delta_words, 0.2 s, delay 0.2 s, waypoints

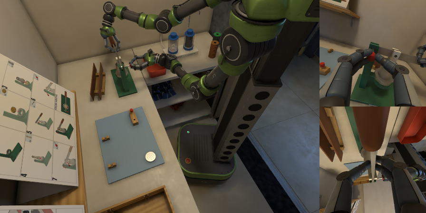R -303 769 1045, 30 85 -44, 90 -11 41, 2, tips 0 -11 144, 12 8 146, -12 8 146. L -183 774 910, -91 -1 -42, -41 -17 89, 5, tips 0 12 145, 12 -9 146, -12 -12 146. Base. Camera 993, -2 80 60, 100 2 0

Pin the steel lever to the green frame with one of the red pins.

R left 1 up 1 tipaway 0 close 2t500523488i500479489m500477487 L left 12 near 4 close 5t500484493i500510496m500518492 B500501500
